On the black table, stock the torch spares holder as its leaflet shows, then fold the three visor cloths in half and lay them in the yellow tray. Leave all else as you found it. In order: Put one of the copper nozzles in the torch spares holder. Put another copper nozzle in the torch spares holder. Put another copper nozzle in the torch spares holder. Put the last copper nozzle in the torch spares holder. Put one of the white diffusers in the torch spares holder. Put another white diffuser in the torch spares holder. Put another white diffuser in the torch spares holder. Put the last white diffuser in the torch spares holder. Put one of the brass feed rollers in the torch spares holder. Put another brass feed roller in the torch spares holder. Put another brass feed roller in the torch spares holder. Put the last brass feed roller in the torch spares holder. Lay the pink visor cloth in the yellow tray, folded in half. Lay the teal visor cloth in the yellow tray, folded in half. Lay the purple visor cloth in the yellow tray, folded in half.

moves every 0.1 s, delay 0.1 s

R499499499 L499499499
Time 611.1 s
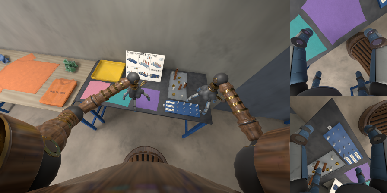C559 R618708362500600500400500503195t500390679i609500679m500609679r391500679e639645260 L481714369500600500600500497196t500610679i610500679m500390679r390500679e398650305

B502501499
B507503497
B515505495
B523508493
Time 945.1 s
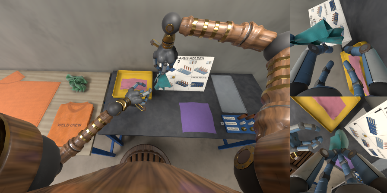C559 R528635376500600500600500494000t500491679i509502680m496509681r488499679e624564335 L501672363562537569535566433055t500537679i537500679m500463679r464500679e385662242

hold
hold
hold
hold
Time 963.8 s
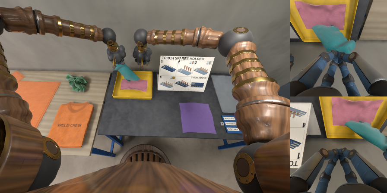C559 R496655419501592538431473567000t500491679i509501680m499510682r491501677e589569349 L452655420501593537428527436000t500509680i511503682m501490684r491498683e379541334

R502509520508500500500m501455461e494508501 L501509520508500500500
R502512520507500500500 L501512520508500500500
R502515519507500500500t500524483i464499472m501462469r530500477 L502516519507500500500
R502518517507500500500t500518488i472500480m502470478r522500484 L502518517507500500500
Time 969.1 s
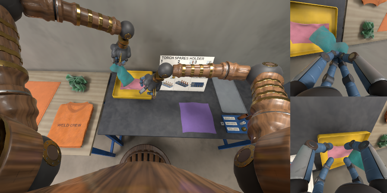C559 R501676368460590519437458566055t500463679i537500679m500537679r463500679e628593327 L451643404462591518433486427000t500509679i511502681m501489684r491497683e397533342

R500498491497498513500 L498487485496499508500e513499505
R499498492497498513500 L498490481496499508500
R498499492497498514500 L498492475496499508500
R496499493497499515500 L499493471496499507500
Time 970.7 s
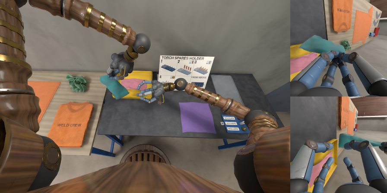C559 R492673358409541503473436572055t500463679i537500679m500537679r463500679e637632291 L449630362433575502445453431000t500508679i511502681m501489684r491497683e408524344

hold
hold
hold
hold
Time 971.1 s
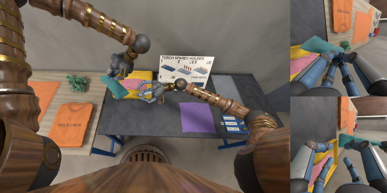C559 R492673358409541503473435571055t500463679i537500679m500537679r463500679e637632291 L449630362433575502445453431000t500508679i511502681m501489684r491497683e408524344

R498500499 L499500498
L498500498
R498499499
hold
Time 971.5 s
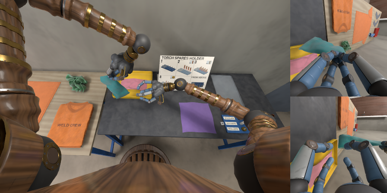C559 R492674358409541503473435571055t500463679i537500679m500537679r463500679e637632291 L449630362433575502446453431000t500508679i511502681m501489684r491497683e408524344

hold
hold
hold
hold
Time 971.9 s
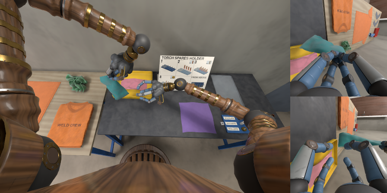C559 R492673358409541503473435571055t500463679i537500679m500537679r463500679e637632291 L449630362433575502446453431000t500508679i511502681m501489684r491497683e408524343

hold
hold
hold
hold
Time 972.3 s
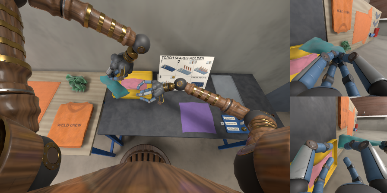C559 R492673358409541503473435571055t500463679i537500679m500537679r463500679e637632291 L449630362433575502445453431000t500508679i511502681m501489684r491497683e408524343

hold
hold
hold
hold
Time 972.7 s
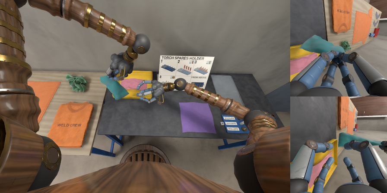C559 R492673358409541503473435571055t500463679i537500679m500537679r463500679e637632291 L449630362433575502446453431000t500508679i511502681m501489684r491497683e408524343

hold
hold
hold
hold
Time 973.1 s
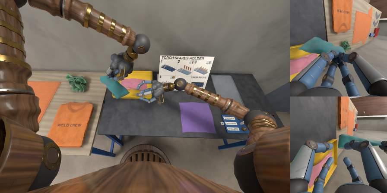C559 R492673358409541503473435571055t500463679i537500679m500537679r463500679e637632291 L449630362433575502445453431000t500508679i511502681m501489684r491497683e408524343

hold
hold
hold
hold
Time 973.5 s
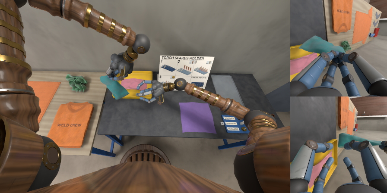C559 R492673358409541503473435571055t500463679i537500679m500537679r463500679e637632291 L449630362433575502445453431000t500508679i511502681m501489684r491497683e408524343

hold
R496500502500498501500
R492499506499495501500
R486499510499492501500e479503524
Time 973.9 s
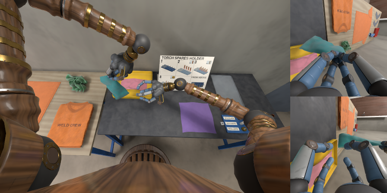C559 R491674359409540501473435571055t500463679i537500679m500537679r463500679e636633292 L449630362433575502446453431000t500508679i511502681m501489684r491497683e408524344

R480499513499489501500e473502532
R476498514498488501500e467503534
R474498513498489501500e465501533
R475498509499492501500e469500528
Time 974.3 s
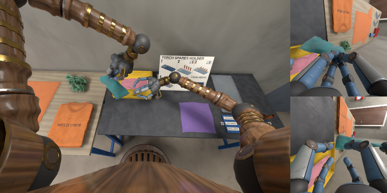C559 R484673364409539486463436568055t500463679i537500679m500537679r463500679e625634304 L449630362433575502446453431000t500508679i511502681m501489684r491497683e408524343

R477499505499495501500e474500521
R478501500500497501500e480501514
R478504496e483503509
R477508493e485506506
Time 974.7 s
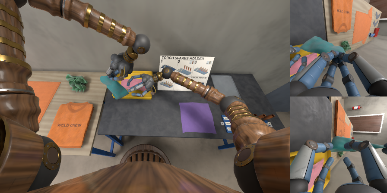C559 R474673366410537477457437565055t500463679i537500679m500537679r463500679e614634313 L449630362433575502445453431000t500508679i511502681m501489684r491497683e408524343

R478509493e485506505
R482508494
R488506495
R495503497
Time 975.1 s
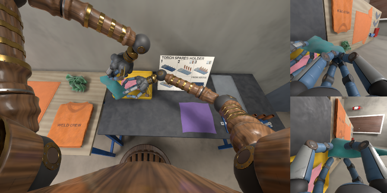C559 R464677364410537476457437565055t500463679i537500679m500537679r463500679e608636315 L449630362433575502445453431000t500508679i511502681m501489684r491497683e408524343

L500499499
R500499499
hold
hold
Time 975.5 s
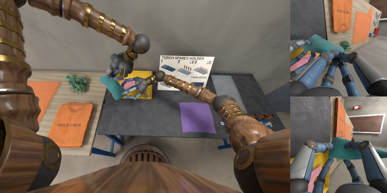C559 R463678364410537477457437565055t500463679i537500679m500537679r463500679e607637315 L449630362433575502445453431000t500508679i511502681m501489684r491497683e408524343

hold
hold
hold
hold
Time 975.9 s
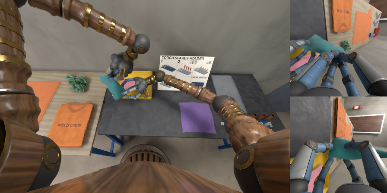C559 R463678364410537477457437565055t500463679i537500679m500537679r463500679e607637315 L449630362433575502445453431000t500508679i511502681m501489684r491497683e408524343

hold
hold
hold
Rt500501500i499500500r501500500
Rt500505500i495500500m500496500r505500500
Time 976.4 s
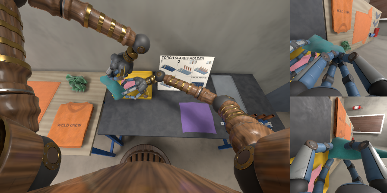C559 R463678364410537477457437565055t500463679i537500679m500537679r463500679e607637315 L449630362433575502445453431000t500508679i511502681m501489684r491497683e408524343

hold
Rt500505500i495500500m500495500r505500500
Rt500505500i495500500m500495500r505500500
Rt500505500i495500500m500495500r505500500
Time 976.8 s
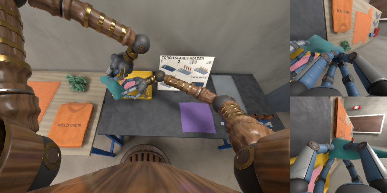C559 R463678364410537477457437565043t500469679i531500679m500532679r468500679e607637315 L449630362433575502445453431000t500508679i511502681m501489684r491497683e408524343

Rt500505500i494500500m500495500r505500500
Rt500505500i494500500m500495500r505500500
Rt500505500i494500500m500495500r505500500
Rt500505500i494500500m500495500r505500500
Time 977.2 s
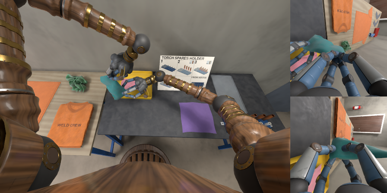C559 R463678364410537477457437565033t500475679i526500679m500527679r474500679e607637315 L449630362433575502445453431000t500508679i511502681m501489684r491497683e408524343

Rt500505500i494500500m500495500r505500500
Rt500505500i494500500m500495500r505500500
Rt500505500i494500499m500495500r506500500
Rt500505500i494500499m500495500r506500500
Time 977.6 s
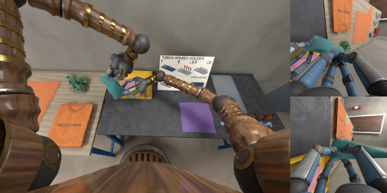C559 R463678364410537477457437565021t500481679i519500680m500522679r479500679e607637315 L449630362433575502445453431000t500508679i511502681m501489684r491497683e408524343

Rt500505500i494500500m500494500r506500500
Rt500505500i495500500m500494500r506500500
Rt500505500i494500500m500494500r506500500
Rt500505500i494500499m500494499r507500499
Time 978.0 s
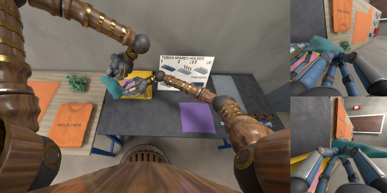C559 R463678364410537477457437565009t500487679i513500680m500515680r485500680e607637315 L449630362433575502445453431000t500508679i511502681m501489684r491497683e408524343

Rt500506499i493500499m500493499r508499498
Rt500508498i491500500m500492498r509499499
Rt500504498i490501499m501491498r504499497
Rt500506497i488501496m501492496r510498495
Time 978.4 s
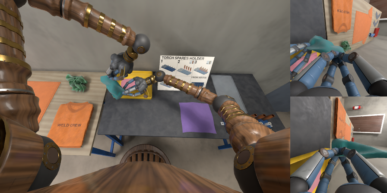C559 R463678364410537477457437565006t500488681i512499683m499514682r486502683e607637315 L449630362433575502445453431000t500508679i511502681m501489684r491497683e408524343

Rt500518489i472501483m501475484r527498483
Rt500528482i458501469m502461471r541498471
Rt500533477i451501460m503455463r547497462
Ri452501461
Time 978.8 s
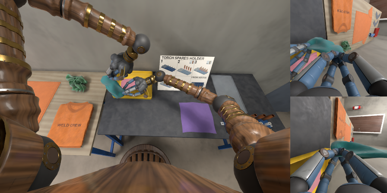C559 R463678364410537477457437565002t500490680i510499683m497512681r488503681e607637315 L449630362433575502445453431000t500508679i511502681m501489684r491497683e408524343

Rr546497463
hold
hold
hold
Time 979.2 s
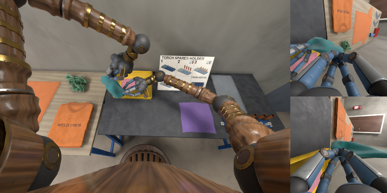C559 R463678364410537477457437565002t500491680i510499683m498513681r488503681e607637315 L449630362433575502445453431000t500508679i511502681m501489684r491497683e408524343

hold
hold
hold
hold
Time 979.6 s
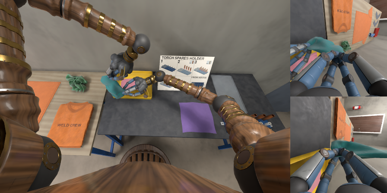C559 R463678364410537477457437565002t500491680i510499683m498513681r488503681e607637315 L449630362433575502445453431000t500508679i511502681m501489684r491497683e408524343

hold
hold
hold
hold
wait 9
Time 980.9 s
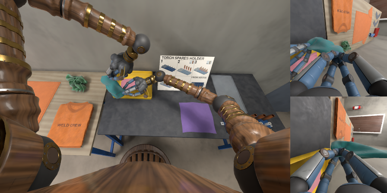C559 R463678364410537477457437565002t500491680i510499683m498513681r488503681e607637315 L449630362433575502445453431000t500508679i511502681m501489684r491497683e408524343

hold
hold
hold
R501499499500500499500
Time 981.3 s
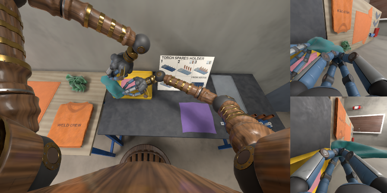C559 R463678364410537477457437565002t500491680i510499683m498513681r488503681e607637315 L449630362433575502445453431000t500508679i511502681m501489684r491497683e408524343

R503497499500501497500 L498501499500500498500
R506495500501502494500 L496502500500500496500
R508493501502502491500 L494503502500500495500
R510491501501501490500 L494503503499500494500
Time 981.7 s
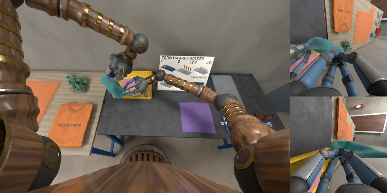C559 R464677364411541479456438565002t500491680i510499683m498512681r488503681e609633317 L448631362436576502444455431000t500508679i511502681m501489684r491497683e405524342

R511489503501502489500e510463521 L495505504499500493500
R513489505502502487500 L495506506500500492500
R514488506502502486500 L496506507500500491500
R514488505502502485500 L496506507500500491500e473515493
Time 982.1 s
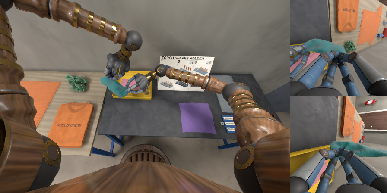C559 R469674366419556482448445565002t500491680i510499683m498512681r488503681e615618325 L446634365444583501440460431000t500508679i511502681m501489684r491497683e398526340

R514487506502502485500 L496506508500500490500e470525493
R515487508502502484500 L495506509500500490500e471523492
R515487508501503483500 L496507510500500490500
R515486509502503484500 L498508511500501490500
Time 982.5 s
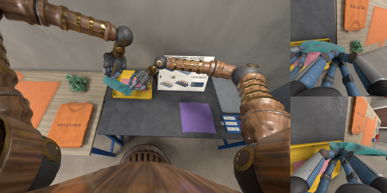C559 R477669369434574487439456566002t500491680i510499683m498512681r488503681e616596334 L445637369456590500435469431000t500508679i511502681m501489684r491497683e385533336

R515486509503502484500e484452518 L499509512500500490500
R514485510503502483500e480454517 L499509512501500490500
R512485510503503483500e477458515 L500510512502500490500
R511486510504503484500e476461513 L500510512503500490500
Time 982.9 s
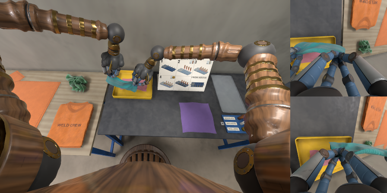C559 R484663375456589493432471567002t500491680i510499683m498513681r488503681e608571343 L445642375472596501431480431000t500508679i511502681m501489684r491497683e375540331

R510486511505503484500 L501510512503501489500
R509486511505503485500 L501510512503501490500
R508487511506503486500 L501510512504501491500
R508488511506503486500 L502509512505500492500
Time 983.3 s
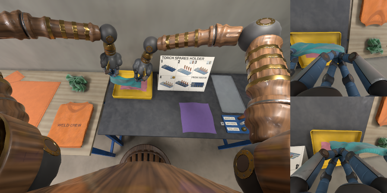C559 R490658381477597502430482569002t500491680i510499683m498512681r488503681e599556347 L446647381486599505428493431000t500509679i511502681m501489684r491497683e368547327

R507490512506503487500e472476506 L502509513506500492500
R506492514507503489500 L503509516506501493500
R505494518507503491500 L503510519506501494500e497514499
R505496522507503492500 L504510522506501495500
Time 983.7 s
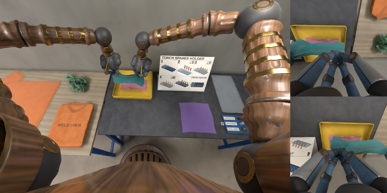C559 R492655386493599511430487571002t500491680i510499683m498512681r488503681e591548348 L447651387496599512428505431000t500509679i511502681m501489684r491497683e365553325

R506501525506502495500e485498503 L505508525506500497500
R505505527506500498500 L506507527506500499500
R506507528506500500500 L506507528507500500500
R505508529507500500500 L505507529507500500500
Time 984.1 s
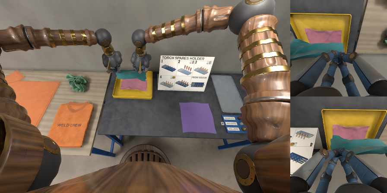C559 R495655398501598520431486571002t500491680i510499683m498512681r488503681e585546349 L448655399501598519428514432000t500509679i511502681m501489684r491497683e366557327

R504507530507500500500e492510503 L505507530506500500500e512510512
R503507529506500500500e491509503 L503507530506500500500e513509511
R504508528506500500500e492511503 L504507528506500500500e512511510
R504508527505500500500e493514503 L504507527506500500500e513512509
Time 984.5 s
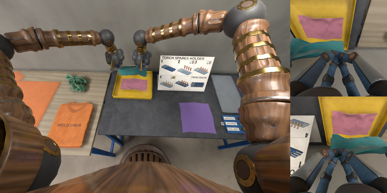C559 R496658412501596528431480570002t500491680i510499683m498512681r488503681e582549350 L450659413501596527428520434000t500509679i511502681m501489684r491497683e371561331

R503506525505499501500e493513503 L504506525506500500500e512511510
R503506522505499500500e493511502 L503506522505500500500e511510508
R503505518504500500500e493511502 L503505518504500500500
R502504514503500500500 L502503515503500500500
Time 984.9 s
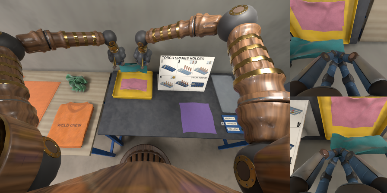C559 R497662425501594535431476568002t500491680i510499683m498512681r488503681e579554351 L451663426501594534428525435000t500509680i511503681m501489684r491497683e376566335

R502502510 L501501510503500500500
R502501505502500500500 L502501506
R501500502 L502500502
R501500499
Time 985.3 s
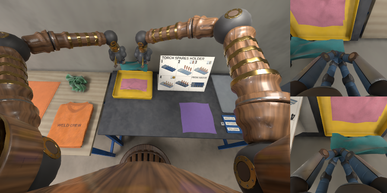C559 R497663429501593537431474567002t500491680i510499683m498512681r488503681e578556351 L451664430501593536428526436000t500509680i511503681m501489684r491497683e377567335

L501498498501500500500
hold
L501499499
hold
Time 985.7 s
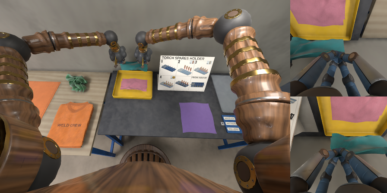C559 R497664429501593538431474567002t500491680i510499683m498512681r488503681e578556351 L451664430502593537428527436000t500509680i511503681m501489684r491497683e377567335

R502499499
hold
R502498498
hold
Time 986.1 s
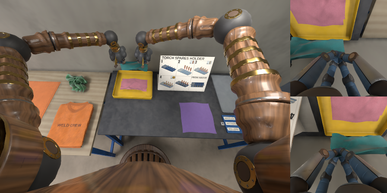C559 R497664429501593538431474567002t500491680i510499683m498512681r488503681e578556351 L451664430502593537428527436000t500509680i511503681m501489684r491497683e377567335

hold
hold
hold
R501501501501500501500 L501501501501500500500
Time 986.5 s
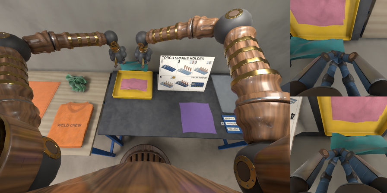C559 R498663429501593538431474567002t500491680i510499683m498512681r488503681e578556351 L451664430502593537428527436000t500509680i511503681m501489684r491497683e377567335

R500504503502500501500 L500503503503500500500
R500507506504500500500 L500506505504500500500
R499509508505500500500 L500509507505500500500
R499511508505500500500e490510502 L499512509506500500500
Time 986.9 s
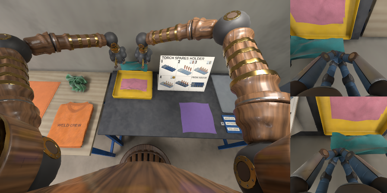C559 R497665431501592540431471566002t500491680i510499683m498512681r488503681e578558352 L451666432502592540428529437000t500509680i511503681m501489684r491497683e377569335

R500513508505500500500 L499513509506500500500
R500514506505500500500 L499514506505500500500e506513503
R500515503505500500500 L500514503504500500500e506512503
R500515498 L501515498503500500500e502512500
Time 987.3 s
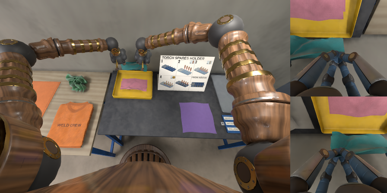C559 R497673436501588547431467564002t500491680i510499683m498512681r488503681e574563352 L450673437501588547428533440000t500509680i511503681m501489684r491497683e378575335

R500516493502500500500 L500517493502500500500
R500517490502500500500 L500517490502500500500
R501519487 L501517487502500500500
R501519484501500500500e497511500 L501518484502500500500
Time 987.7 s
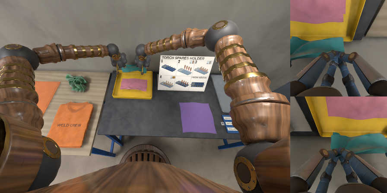C559 R496679434501587550431465563002t500491680i510499683m498512681r488503681e574566352 L450679435502587549428535440000t500509680i511503681m501489684r491497683e377579334

R501519481501500500500 L500519481
R500519477501500500500 L500519478501500500500
R501519475 L500520475
R501517476501500500500 L500518475501500500500e494515492
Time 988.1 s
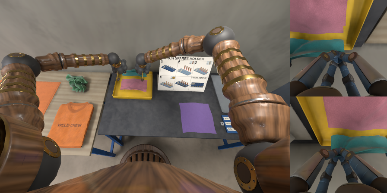C559 R496688426501586551431464563002t500491680i510499683m498512681r488503681e575571352 L450689428502586551428536441000t500509680i511503681m501489684r491497683e374586331

R501517476e499511499 L500516476e494511493
R501515478501500500500e497510500 L499514478501500500500
R501513480e500510499 L499513479
R500512480501500500500e499511499 L500512480501500500500
